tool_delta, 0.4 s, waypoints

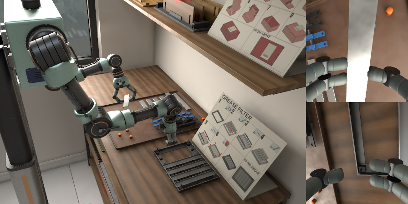R 90 870 1059, -1 96 28, 32 27 -91, 33, tips 0 -26 129, 12 24 131, -12 24 130. L -121 833 1316, 28 94 -21, -96 26 -13, 23, tips 0 21 129, 12 -19 130, -12 -19 130. Base. Camera 974, 1 53 85, 100 -2 0

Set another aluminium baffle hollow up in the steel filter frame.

R494398435562500507499t500500500i500500500m500500500 L585407449533540548485t500494497i500505498m500505499 B500500500
